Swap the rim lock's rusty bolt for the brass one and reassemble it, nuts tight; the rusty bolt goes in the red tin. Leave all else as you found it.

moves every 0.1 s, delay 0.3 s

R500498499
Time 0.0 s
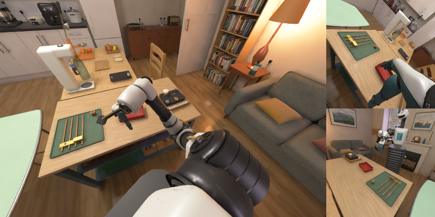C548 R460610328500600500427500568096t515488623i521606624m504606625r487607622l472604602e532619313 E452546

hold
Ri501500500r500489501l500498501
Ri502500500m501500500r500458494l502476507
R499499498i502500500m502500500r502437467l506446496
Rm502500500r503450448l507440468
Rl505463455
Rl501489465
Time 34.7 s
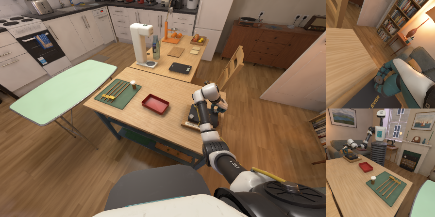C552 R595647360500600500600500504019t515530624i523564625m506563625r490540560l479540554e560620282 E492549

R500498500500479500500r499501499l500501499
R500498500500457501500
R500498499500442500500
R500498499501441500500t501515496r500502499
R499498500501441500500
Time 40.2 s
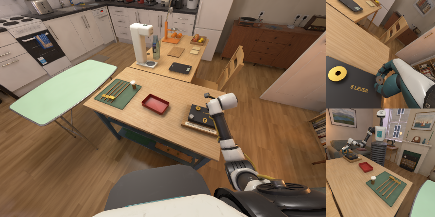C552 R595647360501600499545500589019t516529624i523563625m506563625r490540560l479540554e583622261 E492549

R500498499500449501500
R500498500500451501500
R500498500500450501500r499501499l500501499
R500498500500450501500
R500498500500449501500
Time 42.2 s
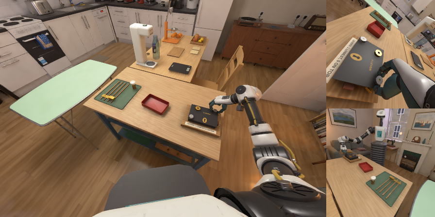C552 R595647360501600499418501557033t515523624i524570625m506571625r490540562l478539556e602605269 E492549

R499499499500552500500r500500502l500500502
R499499500500554500500
R499499500500558499500
R499499500499561499500
R499500499499564499500
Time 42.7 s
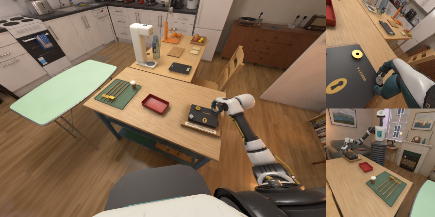C552 R594647360499600500497500600032t515523624i524570625m506571625r490540565l478539559e598614257 E492549

R499499499499566499500
R498499499499567499500
R498499499499567500500t500504500i500496500m500496500
R498499499499567500500
R498498499498556500500t500504500i500495500m500496500
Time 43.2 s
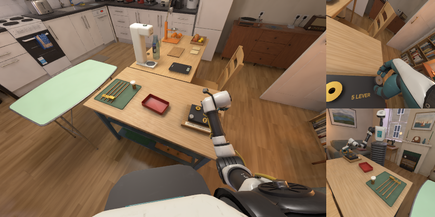C552 R595647360499600501583500556032t515523624i524570625m506571625r490540566l479539560e570624269 E492549

R498497499498533499500t500504500i500495500m500496500
Ri500495500m500496500
Rt500503500i500495500m501500500
Rt500503499i499498499m500499499
R498498498500497500500t500509497i499497498m500496498r500501498l500500498
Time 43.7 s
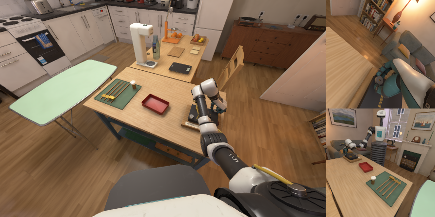C552 R595647360500600500595500467023t515528624i524565625m506566625r490540566l479539560e558614290 E492549

R499498499500478501500t501512497i499495498m500494498r500500497l501500497
R499498499500455501500t501512497i499493498m500494498r500500497
R500498498500439500500t500509498m500495499r500500497l501501497
R500498498501434500500t500507498i499495499m500496499r500500497
R500498499501433500500t499508498r500500497l500500498
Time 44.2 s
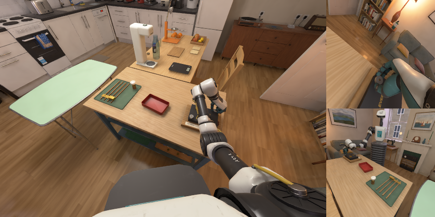C552 R595647360500600500595500469020t516530624i524564625m506565625r490540565l478539558e558615288 E492549

R499498499500434500500t499510497r500500497l500500498
R499498499500435500500t499512497i499494498m500496498l500500498
R499498499500437500500m500495498r500501497l500501498
R499498499500440501500l500501498
R499498499500444501500
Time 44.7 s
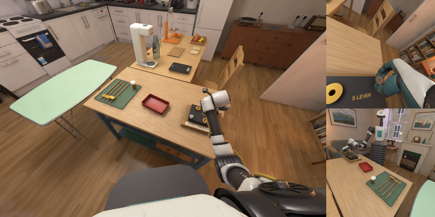C552 R595647360500600500578500563019t516530624i524563625m506564625r490540560l479540554e574624266 E492549

R499498499500447502500r499501499l500501499
R499498499500449502500
R499498500500450501500
R499498500500450501500r500502499
R499498500500450501500
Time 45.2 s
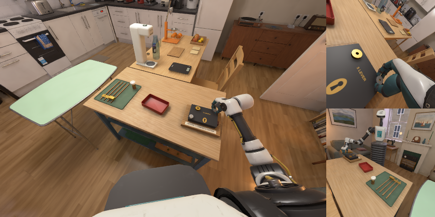C552 R594647360501600499481501598019t515530624i524563625m506565625r490541557l478541551e600612258 E492549

R499498500500449501500t500510497i499495499m500496499
R499498500500448500500t500511497m500495499
R499498500501447500500t500512496i499494498m500495498
R498498499500455500500t499507498i499497499m500497499
R498498499500473500500t499500500i500499500m500500499
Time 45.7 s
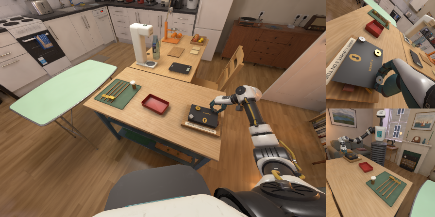C552 R595647360500600499415501553019t515530624i524563625m506564625r490543556l478542551e600604273 E492549

Rt499498500i500502500m500502500
Rt499497500i500504500m500505500
R499498498500510499500t499496500i500505500m500506501
R500498499500528499500m500503500
R501498498500544499500
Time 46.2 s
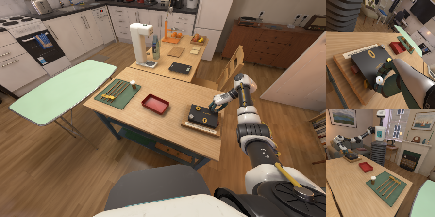C552 R594647360499600500400499497022t516528624i524564625m506565624r490543556l478542551e589598291 E492549

R500498498500551500500i500502500r500499502l500500502
R498498498500552501500t500499500m500501500r500498506l501498505
R498498499501552501500r500499504l500499503
R498498499501551500500r500497504l501498505
R498498499501550500500r500498504
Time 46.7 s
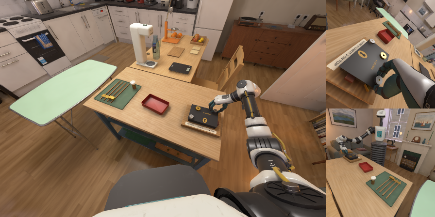C552 R595647360501600500406501535030t515524624i524569625m506569625r490543556l478542551e599604276 E492549

R498498499500550500500l501499504
R499499500500552500500l500500502
R499499500500553500500r500500502
R499499500500557499500
R499498500500559499500r500501501
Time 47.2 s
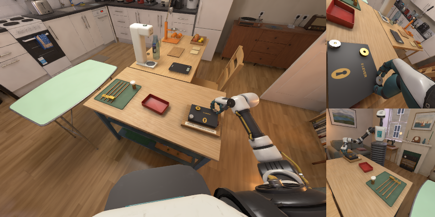C552 R594647360500600499471501596032t515523624i524570625m506570625r490539564l479539558e602610259 E492549

R499499499500562499500
R499500499499565500500
R499500499499567500500
R498499499499567499500t500505500i500496500m500496500
R498499499498567499500i500495500
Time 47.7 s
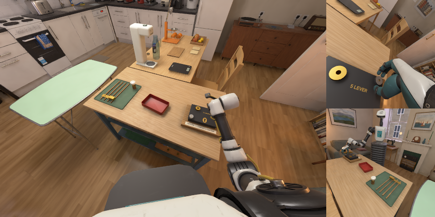C552 R595647360499600501560500580032t515523624i524570625m506570625r490540566l479539559e579624264 E492549

R498498499498564500500m500496500
R499497499499545500500t500504500i500495500m500496500
R499497498499522499500t500504500i500495500m500496500
R499498498t500499500i499500500m500499500
R499498498499498500500t501505498i499498499
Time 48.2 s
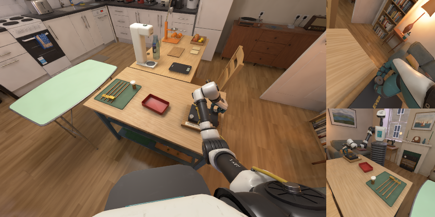C552 R595647360499600501599501484024t515528624i524566625m506566625r490540566l479539559e559617286 E492549

R499498499500478501500t501511497i499496499m500498499r500500497l500500498
R499498499500454501500t501515496i499493498m500495498l501500497
R499498499500438500500r500500497
R500498499500434500500i499492498m500494498r500500497l501501497
R500498499501433500500r500500497
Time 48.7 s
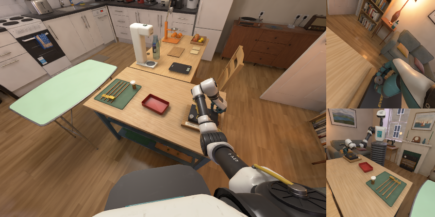C552 R595647360500600500596500474021t515529624i524565626m506565625r490540565l479539559e558615289 E492549

R499498499501434500500r500500497l500500498
R499498499501435500500r500500497l500500498
R499498500500437500500
R499498500500440501500m500496498r500501498l500501498
R498498499500443501500
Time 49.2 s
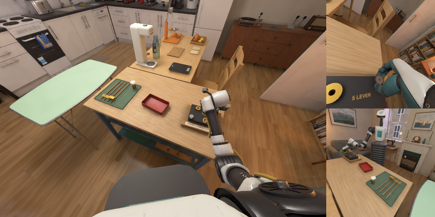C552 R595647360500600499578500563019t516530624i524564626m506563625r490540560l479540555e574624266 E492549

R498498499500445501500
R499498499500448501500r499501499l500501499
R499498500500450501500
R499498500500450501500
R498498500500449501500r500501499
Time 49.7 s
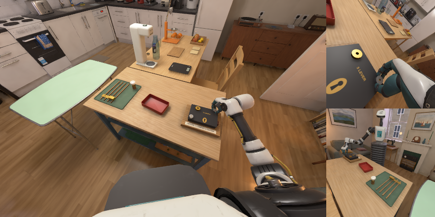C552 R594647360501600500480501598019t515530624i524564626m506564624r490541557l479541552e600612258 E492549

R499498499500449501500
R499498499500447500500
R499499499500447500500
R498498499500456500500t500507499i499496499m500498500
R497497498500475500500t499500500i500499500m500500501
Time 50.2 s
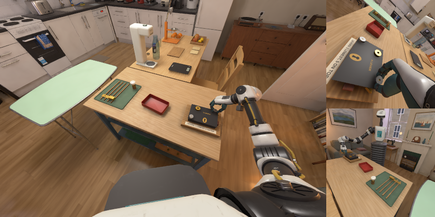C552 R595647360500600500414500552019t515530624i524564626m507563624r490542556l478542551e600604273 E492549

R498498498t500498500i500502500m500503500
R499498498t500497500i500505500m500505500
R500498499500511499500t500496500i500507500m500506500r500499502l500499501
R500498499500530499500t500496500i500505500r500497503l500500503
R500499498500546499500t500498500r500499506l500499504
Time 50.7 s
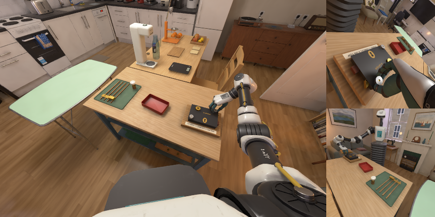C552 R594647360499600500400499497021t515527625i524564626m507564625r490542556l478542551e589598291 E492549

R500498497500552500500r500499504
R499498498501552501500r500500503l501498504
R498498499501551501500r500500502
R498498500501550500500r500500502l501499503
R498498500501549500500r500500502
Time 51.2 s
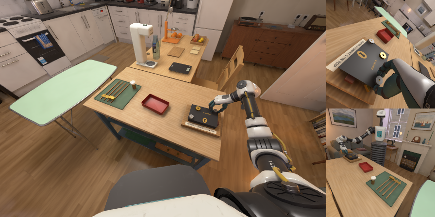C552 R595647360501600499407501537032t515523625i524571626m507570625r490540561l478541555e599604275 E492549

R498498499500551500500r500500502l500500502
R498499499500553500500r500500502l500500501
R499499500500556500500
R499499500500558499500
R499498500500561499500
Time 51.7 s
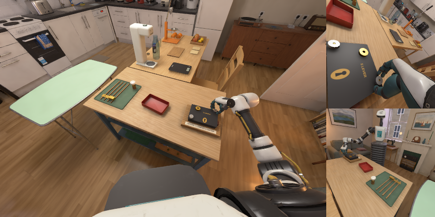C552 R594647360500600499473501596032t515523625i524571626m507570625r490540565l479539559e602610258 E492549

R499499499499563499500
R499499499499565499500
R498499499499566499500
R498499499499567499500t500506500i500494500m500496501
R498499499499567500500
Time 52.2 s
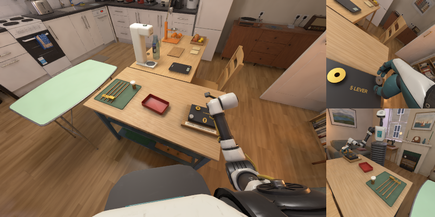C552 R595647360499600500564500577032t515523625i524571626m507570625r490540566l479539560e577624265 E492549

R498498499499561500500t500505500i500494500m500495500
R498497499499540499500t500505500i500494500m500494500
Rt500500499i500494500m500494500
R499498498499504500500t500503499i499498499m500497499
Rt501509497i499497498m499496497r500501498l500500498
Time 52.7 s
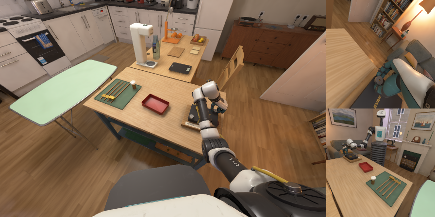C552 R595647360500600501598501481023t515527625i524565626m507566626r490540566l479539560e559617287 E492549

Rt502515496i499495497m499494496r500500497l501500497
Rt502515496i499494498r500500497
R499497498500484500500t501514496i499493498m500493497r500500497l501501497
R499498498500461501500r500500497
R500498498500442500500r500500497l500500498
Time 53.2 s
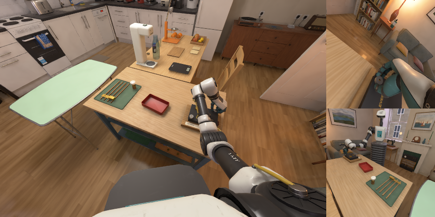C552 R595647360500600500594500466019t515529624i524563625m506564625r490540564l479539558e557614290 E492549

R500497499500435500500r500500497l500500498
R500498499500433500500
R500498499500433500500t499513496i498493498r500501497l500501498
R499497499501435500500
R499497499501436500500
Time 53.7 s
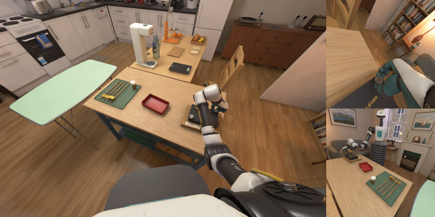C552 R595647360500600499596500528019t516530624i524563625m506564625r490540560l479540554e564623276 E492549

R499498499501439501500r499501499l500501499
R499498499500442501500
R499498499500444501500
R499498499500447501500r500502499
R499497500500449501500
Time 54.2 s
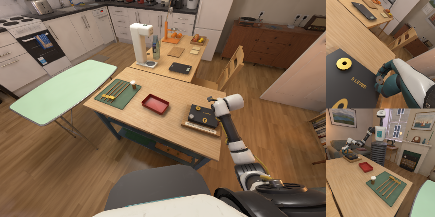C552 R595647360501600499522500597019t516530624i524563625m506564625r490541557l478541552e590619259 E492549

R500498500500450501500
R499498500500450501500
R500498500500449501500
R500498500500448501500
R499498500500447500500
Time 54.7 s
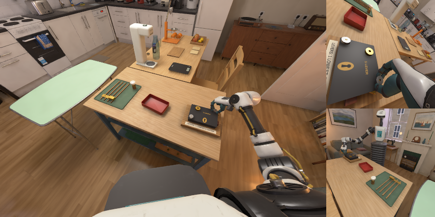C552 R594647360501600499440501580019t515530624i523562625m506564625r490543556l478542551e604606264 E492549

R498498500500453500500t500509498i500496499m500496499
R498497499500469500500t500502500i500499500m500499500
R498497499t499499500i500501500m500502500
Rt499497500i499504500m500504500
R499498499499506499500t499496500i500506500m500506500r500499501l500500501
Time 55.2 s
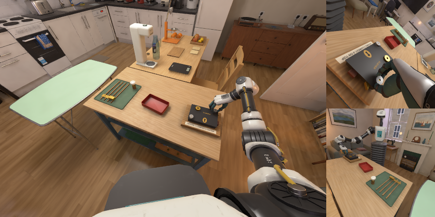C552 R595647360500600500400500509019t516529624i524563625m506564625r490543556l478542551e592600288 E492549

R499498499500524499500t499495500i500506500r500498503
R500499498500542499500r500499503l501498505
R500498497500551500500t499499500r500499506l500499503
R499497497500552501500l500499502
R498498499500552501500t500501500r500500502l501498503
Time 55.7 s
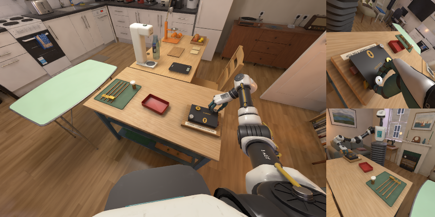C552 R594647360500600500400500508030t515524624i524569625m506569625r490542557l478542552e591600288 E492549

R498499499501551500500r500500502
R498498500501550500500r500500502l501499503
R499498499501550500500
R498498499500552500500r500500502
R498499499500555500500l500501501
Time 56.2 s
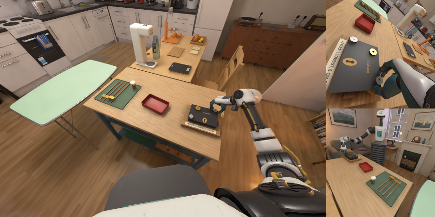C552 R594647360500600499433501574032t515523624i524570625m506570625r490541563l479539557e604606264 E492549

R499499500500558499500r500499501
R499499500500560499500
R499499500499562499500
R499499499499564500500
R499499499499567500500
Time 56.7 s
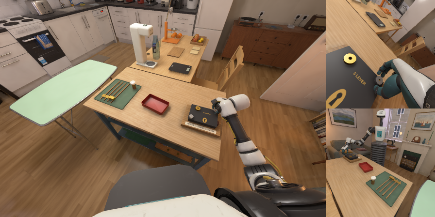C552 R594647360499600500522500598032t515523624i524570625m506570625r490541566l479539559e591618259 E492549

R498499499499567499500t500504500i500497500m500497500
R498499500499567499500t500505500i500495500m500495500
R498499499498566499500t500505500m500495500
R498498498498547499500t500505500i500495500m500495500
R498497498499523500500t500505500i500495500m500495500
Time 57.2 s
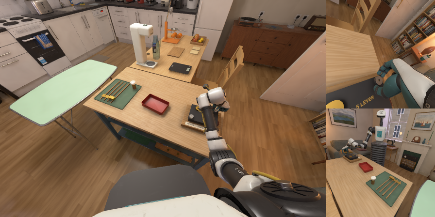C552 R595647360499600501596501529031t515524624i524570625m506570625r490540566l479539560e564623276 E492549

Rt500500499i500499500m500499500
R499497498500499500500t501505498i499498499m500497498
R499498499500480500500t501511497i499496498m500495497r500500497l500500497
R499498500500457500500t501515496i499493498m499494497l501500497
R500498499500440500500r500500497
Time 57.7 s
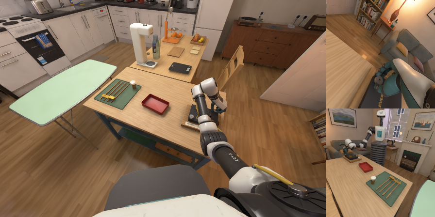C552 R595647360500600500594500466021t515528625i524564626m507565626r490540566l479539560e558614290 E492549

R500498499500435500500i499493498m500494498r500500497l501501498
R500498499500433500500l500500498
R499498499500434500500r500500497l500500498
R499498499501435500500r500500497l500500498
R499498500501437501500
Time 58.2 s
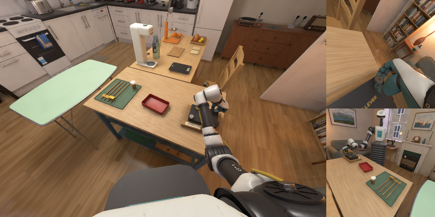C552 R595647360500600499595500532019t515530624i524564625m506564625r490540562l479540556e565623276 E492549

R499498499500440501500r500501497l500501498
R498498500500443501500
R498498500500445501500
R499498499500448501500r499501499l500501499
R499498499500450501500
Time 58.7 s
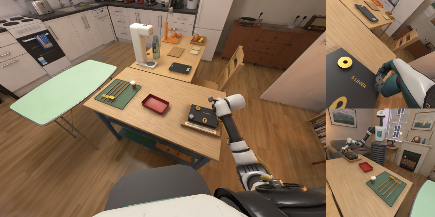C552 R595647360501600500528500596019t515530624i524564625m506563625r490540559l479540553e592618259 E492549

R499498499500450501500
R498498500500450501500r500502499
R498498500500449501500
R499498499500448500500
R499498499500447500500
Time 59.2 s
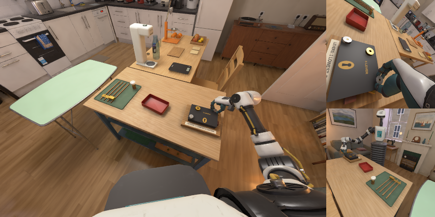C552 R595647360501600499437501578019t515530624i524564625m506564625r490541556l478541552e604606264 E492549

R498498499500456500500t500507498i499496499m500497499
R497497499499473500500t500501500i500499500m500499500
Rt499498500i500502500m500502500
Rt499497500i500504500m500505500
R499498498500510499500t499496500i500505500m500506500
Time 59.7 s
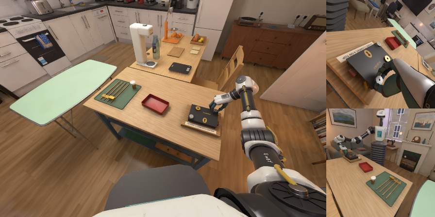C552 R595647360500600500400500507019t516530624i524564625m506563625r490543556l478542551e592600288 E492549

R500499498500528499500m500504500
R501499498500544499500
R500498498501551500500m500501500r500498504l500499502
R499497498501553500500t500499500i500501500r500499503l501497503
R498498498501552501500r500498507l501498505
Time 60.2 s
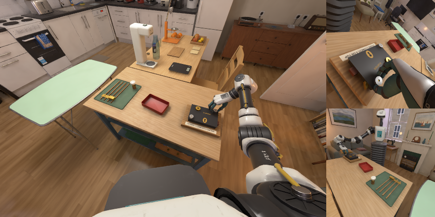C552 R594647360501600499401501511030t515524624i524569625m506569625r490543556l478542551e592600287 E492549

R498498499501551500500
R498498500501549500500r500500504
R498498500501551500500m500501500r500500502l500500502
R499499500501552500500r500500502
R499499499500555500500l500500502
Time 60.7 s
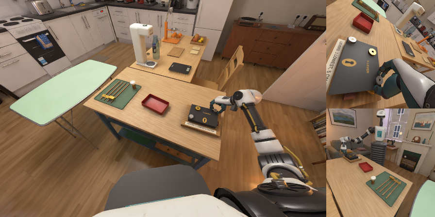C552 R594647360500600499442501581032t515523624i524570625m506570625r490541563l479539556e604606263 E492549

R499499499500558500500r500500502
R499498500500560500500
R499499500499563499500
R499499500499565499500
R498499499499567499500
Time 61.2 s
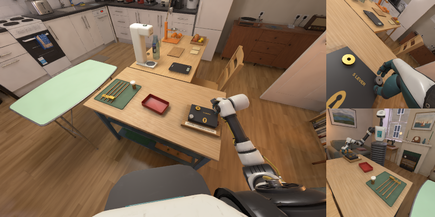C552 R594646360499600500516500599032t515523624i524570625m506571625r490541565l478539559e590619259 E492549

R498499499499567499500t500505500i499496500m500496500
R498499499498568500500
R498498499498563500500t500505500i500496500m500496500
R499497499499543499500t500504500i500496500m500496500
Rt500505500i500496500m500496500
